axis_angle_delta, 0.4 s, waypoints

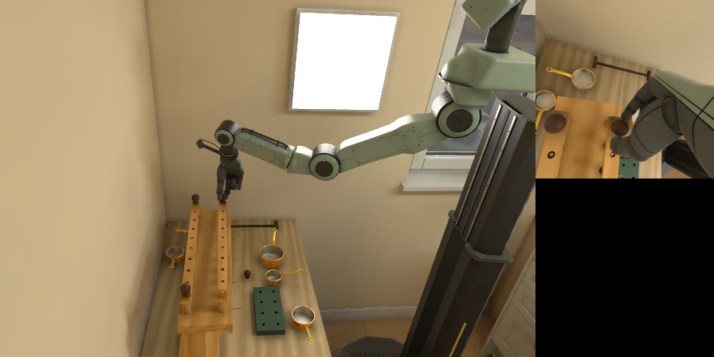R 775 -115 350, 13 42 -90, -26 -86 -44, 19, tips 20 29 149, 20 83 150, 8 52 89, -13 48 79. Base. Camera 571 1096 1147, 3 -86 -51, -100 -7 5

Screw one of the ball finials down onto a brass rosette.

position: 0.3 -0.1 0.0; rotation: 0.00 0.00 1.00 34.7; gripper: 1.9; thumb: 0.0 0.0 0.0; index: 0.0 0.0 0.0; middle: 0.0 0.0 0.0; ring: 0.0 0.0 -0.1
base: 0.0 0.0 0.0
